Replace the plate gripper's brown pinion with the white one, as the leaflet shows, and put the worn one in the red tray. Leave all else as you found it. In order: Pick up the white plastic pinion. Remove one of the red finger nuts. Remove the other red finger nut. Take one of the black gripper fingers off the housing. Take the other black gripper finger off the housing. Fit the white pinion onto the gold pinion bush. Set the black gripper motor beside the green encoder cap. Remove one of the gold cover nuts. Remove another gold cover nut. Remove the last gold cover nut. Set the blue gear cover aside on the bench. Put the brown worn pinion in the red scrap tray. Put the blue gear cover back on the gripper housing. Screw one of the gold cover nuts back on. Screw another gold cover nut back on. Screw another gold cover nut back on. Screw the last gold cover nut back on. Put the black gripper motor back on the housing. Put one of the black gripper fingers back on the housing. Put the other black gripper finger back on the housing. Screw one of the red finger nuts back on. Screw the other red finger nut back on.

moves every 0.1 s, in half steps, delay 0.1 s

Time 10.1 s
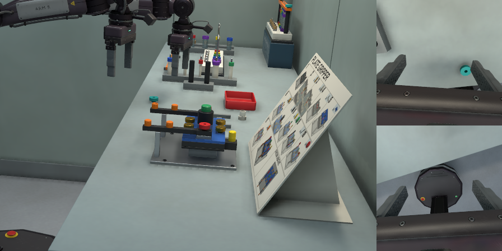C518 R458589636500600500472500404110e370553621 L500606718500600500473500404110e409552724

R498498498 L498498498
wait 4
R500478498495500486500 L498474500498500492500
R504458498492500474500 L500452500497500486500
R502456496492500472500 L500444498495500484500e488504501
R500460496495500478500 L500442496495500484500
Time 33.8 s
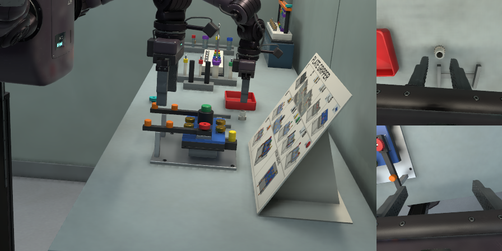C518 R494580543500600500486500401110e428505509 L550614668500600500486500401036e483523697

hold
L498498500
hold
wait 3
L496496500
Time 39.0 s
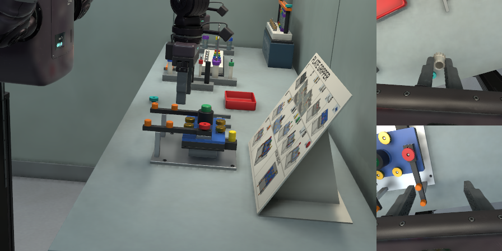C518 R504585562500600499488499401074e440501521 L509586683500600500452500412018e452508729

R537518569502498500469e554510556
R532516559500498498500
R523510544500498498500
R510504523
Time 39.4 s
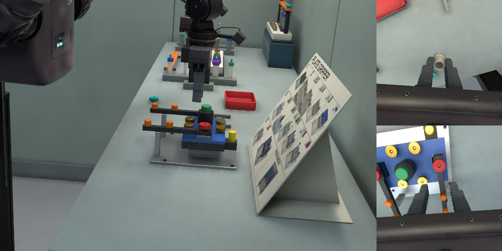C518 R512589577500600499490499401036e451503533 L509586683500600500452500412018e451508729

hold
hold
hold
hold
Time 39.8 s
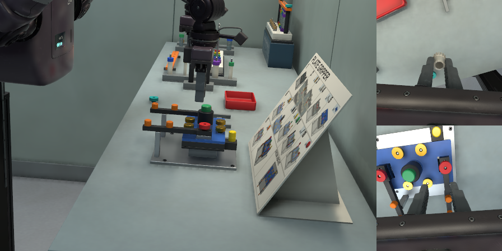C518 R513589578500600500490500400036e453503535 L509586683500600500452500412018e451508729

hold
hold
R498498496
hold
hold
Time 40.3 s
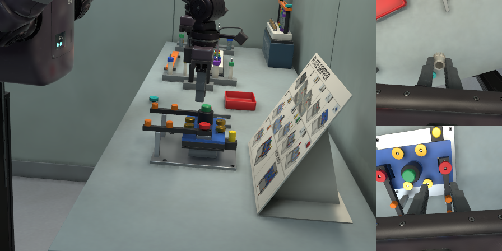C518 R513589578500600500490500400036e453503535 L509586683500600500452500412018e451508729

hold
R509518485
R520538473
R516558477
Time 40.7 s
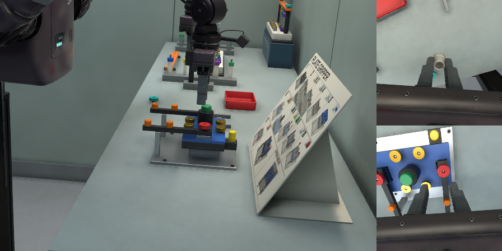C518 R515592576500600500490500400036e453504535 L509586683500600500452500412018e451508729

R507566488
R498558496
R496540500e515532493
R496520500e510524495
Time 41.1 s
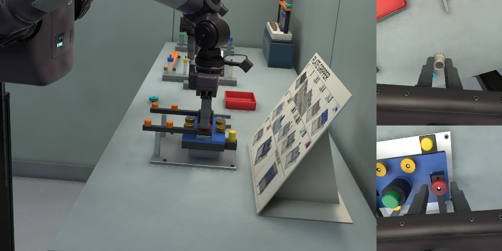C518 R517605574500600500490500400036e457511534 L509586683500600500452500412018e451508729

hold
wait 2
R498498500500500500464
hold
hold
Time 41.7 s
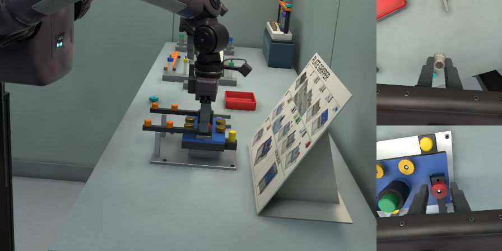C518 R517606574500600500490500400036e458514533 L509586683500600500452500412018e451508729

R496500498
hold
hold
hold
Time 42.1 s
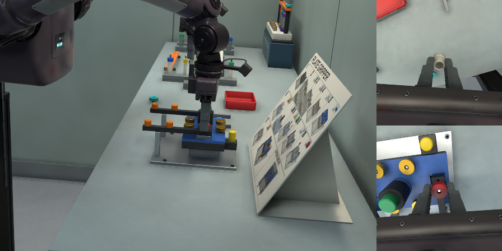C518 R517606574500600500490500400026e458514533 L509586683500600500452500412018e451508729

hold
R498500498502474500500
R498500498502430500500
R496500498500400500500
R496500500500392500500
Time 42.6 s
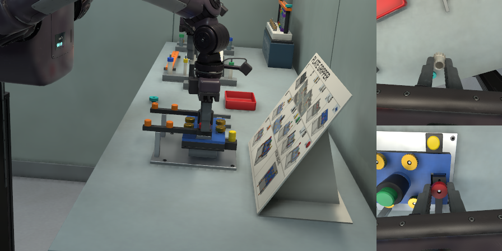C518 R517606574500600500515500401026e458513533 L509586683500600500452500412018e451508729

R496500500500392500500e503496508
R496498500500390500500e504502504
R498498498500390500500e506506502 L496498498
R498498498500392500500
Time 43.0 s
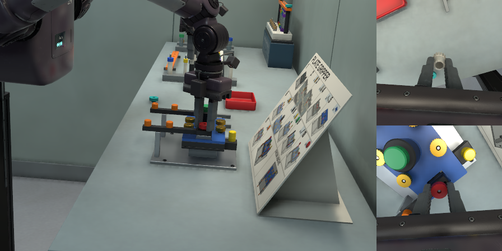C518 R517606574500600500583500445026e457511534 L509586683500600500452500412018e452508729

R498498498500392500500e504502504
R498498500500390500500e504506502
R498498498500390500500e504504504
R498498498500390500500e504504504
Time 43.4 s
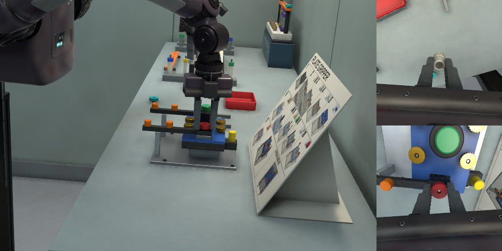C518 R517606574500600500597500524026e457511534 L509586683500600500452500412018e451508729

R496498500500392500500
R496498500500392500500e504502504
R496498498500390500500e504506500
R498500498500392500500e504504502
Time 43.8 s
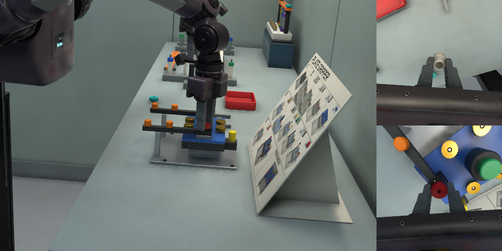C518 R517606575500600500547500588026e457511535 L509586683500600500452500412018e451508729

R498498498500392500500
R496498498500390500500e503498508
R496498500500390500500e504508500
R496500500500392500500
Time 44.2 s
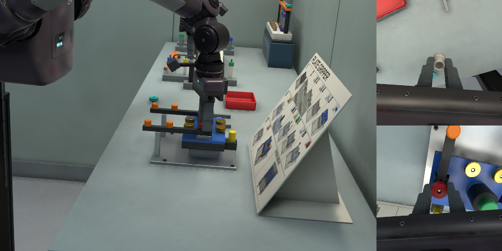C518 R517606574500600500466500594026e457510535 L509586683500600500452500412018e451508729

R498498498500392500500e504502504
R498498498500390500500e504506500
R498498498500390500500e504502504
R496498498500390500500e504502504
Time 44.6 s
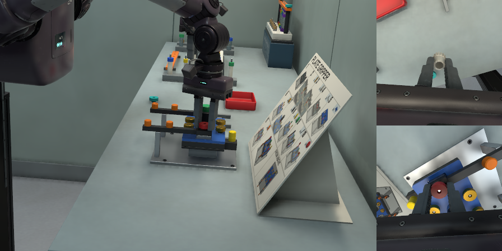C518 R517606574500600500408500538026e457510535 L509586683500600500452500412018e451508729

R496498498500392500500
R496498500500392500500
R498498500500416500500
R498498500502460500500
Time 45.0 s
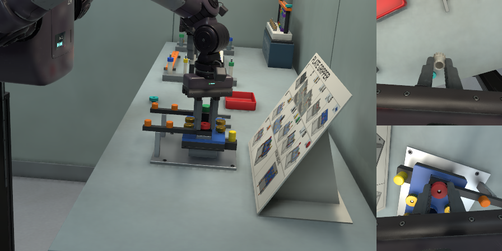C518 R517606574500600500410500457026e457508536 L509586683500600500452500412018e451508729

R498498498
hold
hold
R498498498500500500514
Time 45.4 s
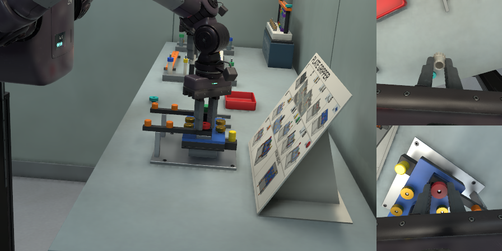C518 R517606574500600500419500442026e456507537 L509586683500600500452500412018e451508729

R496498498500500500507
R496498500
hold
hold
hold
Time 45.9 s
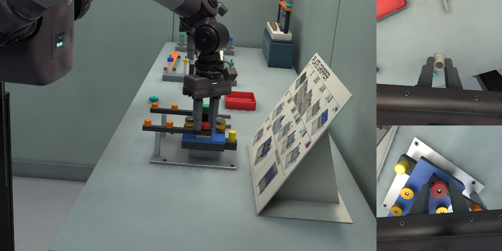C518 R517606574500600500419500442033e456507537 L509586683500600500452500412018e451508729

R498500498500524498500
R498500498500568500500
R496500498500600500500
R498500498500608500500
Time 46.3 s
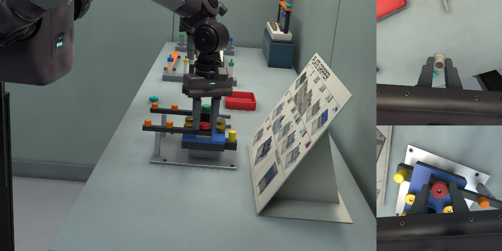C518 R517606575500600500404500473033e457509536 L509586683500600500452500412018e451508729

R498498498500608500500
R498498498500610500500
R496500498500610500500
R496500500500608500500e508520497
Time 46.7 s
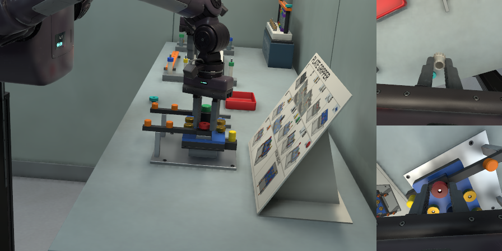C518 R517606574500600500415500553033e458515532 L509586683500600500452500412018e451508729

R498498500500608500500e504506502
R496498498500608500500e502496506
R496498498500608500500e504500506
R498500500500610500500e504500506
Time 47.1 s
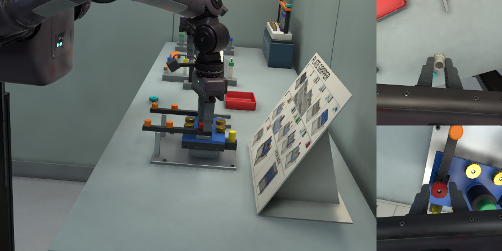C518 R517606574500600500482500598033e459516531 L509586683500600500452500412018e451508729

R498500500500610500500
R498498498500608500500e504502504
R496500498500608500500e502500504
R496498500500608500500e502498506
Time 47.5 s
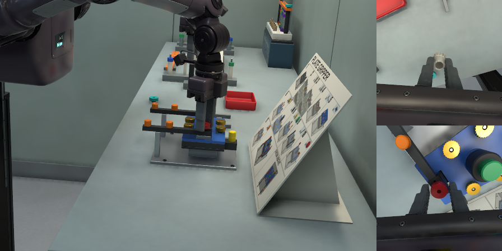C518 R517606574500600500561500579033e459517531 L509586683500600500452500412018e451508729

R496498498500610500500
R498498498500610500500e504502504
R498500498500608500500e504498506
R498498500500608500500e503496508
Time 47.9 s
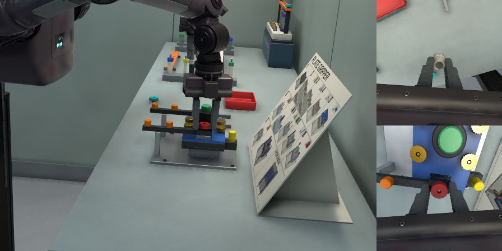C518 R517606574500600500600500507033e459517531 L509586683500600500452500412018e451508729

R496500498500610500500e504502504
R496498498500608500500e504500506
R496498500500608500500e504506502
R498498500500608500500e504502504
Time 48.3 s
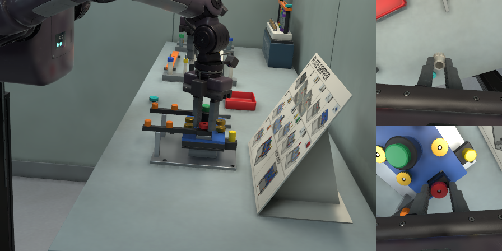C518 R517606574500600500573500431033e459516531 L509586683500600500452500412018e451508729

R498500498502584500500
R498498498500540500500
R496500498500510500500
hold
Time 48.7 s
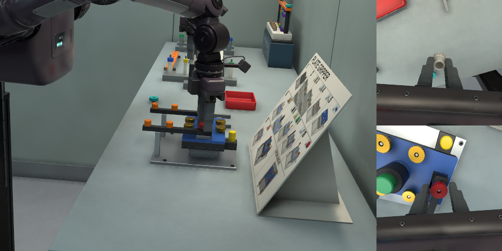C518 R517606574500600500532500405033e459517531 L509586683500600500452500412018e451508729

hold
R498498498500500500467
hold
hold
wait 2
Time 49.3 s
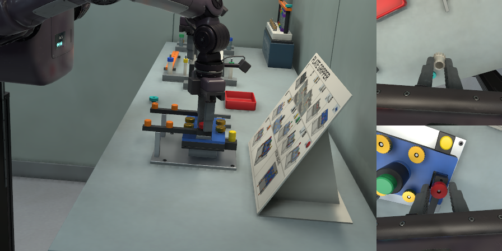C518 R517606574500600500532500405026e459517531 L509586683500600500452500412018e451508729

hold
R496500500500474500500e501492510
R498500500500430500500
R498500500500400500500
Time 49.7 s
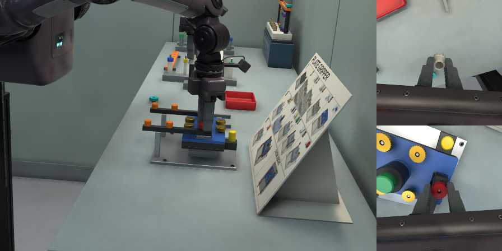C518 R517606574500600500539500408025e459516531 L509586683500600500452500412018e451508729

R498500500500392500500e497478516
R496500500500392500500
R496500498500392500500
R496500498500390500500e499494508
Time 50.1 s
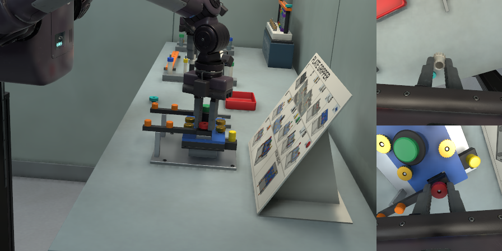C518 R517606574500600500593500463025e458512534 L509586683500600500452500412018e452508729

R498500498500390500500e504506500
R498500498500392500500
R498500498500392500500e502502504
R498500498500392500500e504510498
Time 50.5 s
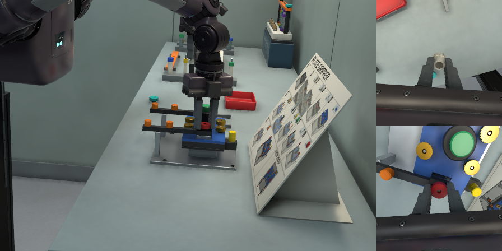C518 R517606574500600500590500544025e457510535 L509586683500600500452500412018e451508729

R498500498500392500500
R498500498500390500500e502502502
R496500500500390500500e504508500
R496500500500392500500e504504502
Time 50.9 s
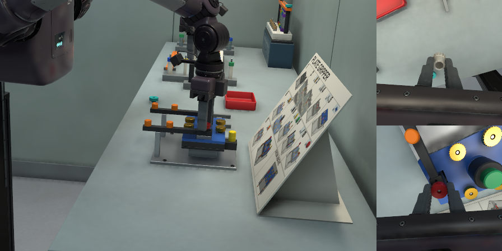C518 R517606574500600500527500596025e457510535 L509586683500600500452500412018e451508729

R496500500500392500500e504504502
R496500498500390500500
R498500498500390500500e504500506
R498500498500392500500
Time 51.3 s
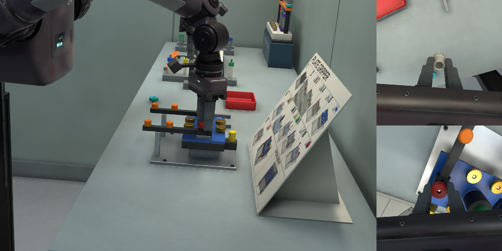C518 R517606574500600500447500585025e457510535 L509586683500600500452500412018e451508729

R498500498500392500500e504504502
R496500498500390500500e504508500
R496500500500390500500e504504502
R496498500500392500500
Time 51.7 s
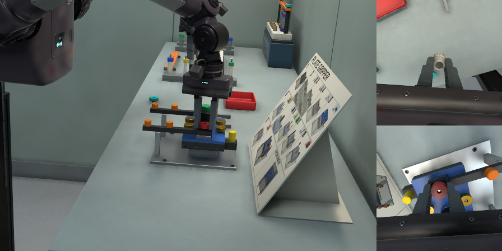C518 R517606574500600500402500518025e457510535 L509586683500600500452500412018e451508729

R496498500500392500500
R498498498500416500500
R498500498500460500500
R498500498500490500500
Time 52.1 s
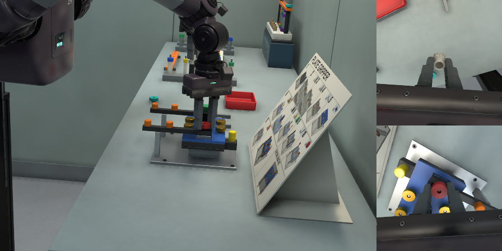C518 R517606574500600500416500445025e456507537 L509586683500600500452500412018e451508729

hold
hold
R498500498500500500514
R498500498500500500508
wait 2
